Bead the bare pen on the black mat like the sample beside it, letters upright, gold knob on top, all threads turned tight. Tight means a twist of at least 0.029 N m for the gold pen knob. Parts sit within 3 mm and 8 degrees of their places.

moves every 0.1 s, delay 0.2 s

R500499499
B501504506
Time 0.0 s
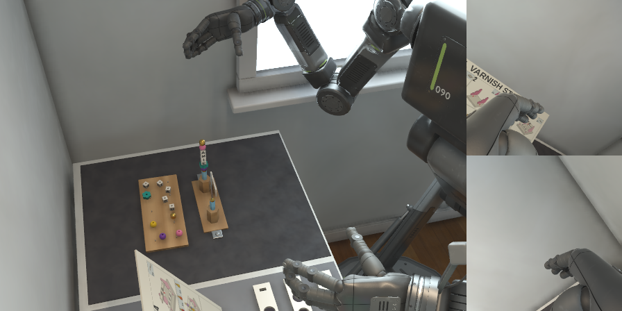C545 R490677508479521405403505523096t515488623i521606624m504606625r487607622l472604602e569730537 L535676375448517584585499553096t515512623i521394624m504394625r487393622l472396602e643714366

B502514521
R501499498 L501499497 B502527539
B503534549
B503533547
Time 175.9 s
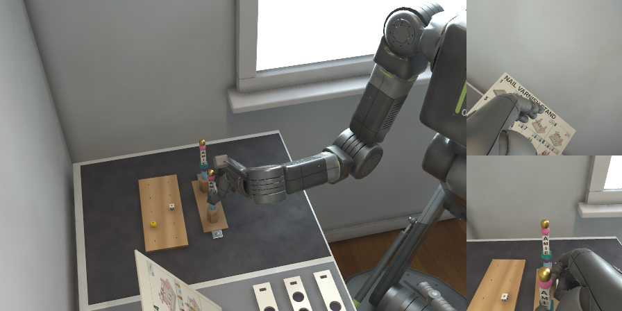C545 R487746467438579503505500600012t517528606i517566608m506544574r490540566l478539560e573734486 L559676348436517574575499566096t515512623i521394624m504394625r487393622l472396602e667714356

R500499500500497500500i500495500
R500499500500494500500t500502500i500495500
R500499501500492500500t500503500i500495500
R500499502500491500500t501504500i501495500
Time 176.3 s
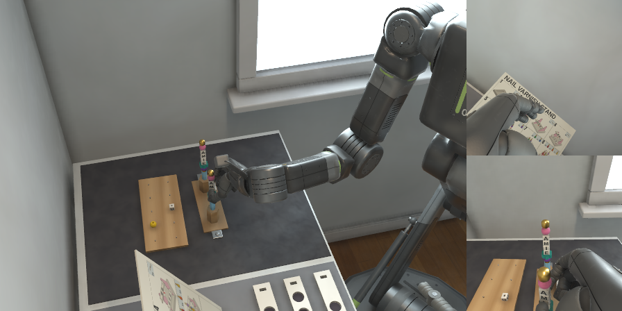C545 R487746467438579502503500600006t517531606i518560608m506544574r490540566l478539560e574734486 L559676348436517574575499566096t515512623i521394624m504394625r487393622l472396602e667714356

R501500501500491500500t501504500i501495500e503501516
R500499501500492500500t500501499i500498499
R500499501500492500500t500504497i500496497m500500497r500500498l501501498
R500500501500492500500t500507496i501493495r500500497
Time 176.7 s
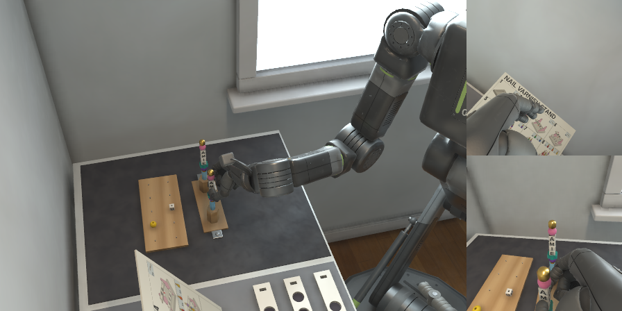C545 R487746467439579494490500600002t518533607i519557609m506544574r490540566l478539560e575735491 L559676348436517574576499566096t515512623i521394624m504394625r487393622l472396602e667714356

R500499501500495500500t501507496m500500497r500500497l501500497
Rt501508496i502492496m500500497r500500497l500500498
Rm500500497r500500497l500500498
Rt500508496m500500497r500500497l500500498
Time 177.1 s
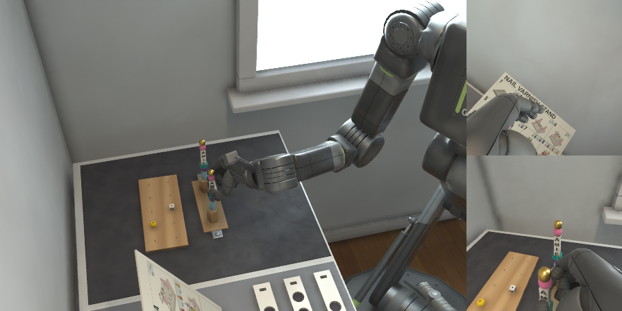C545 R487746466440579489482500598002t518533606i518557608m506544571r490540563l479539557e576735496 L559676348436517574575499566096t515512623i521394624m504394625r487393622l472396602e667714356

hold
R500499501500499500500m500500497r500500497l501501498
R500499501499496500500
R500499501499494500500m500500497r500501498l500501498
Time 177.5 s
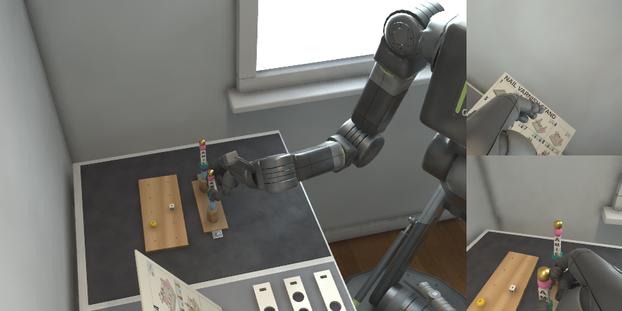C545 R487746466440579489482500598002t518533607i520557608m506544568r490540560l479540555e576735496 L559676348436517574575499566096t515512623i521394624m504394625r487393622l472396602e667714356

R500499501500495500500
Rm500501498r499501499l500501498
hold
hold
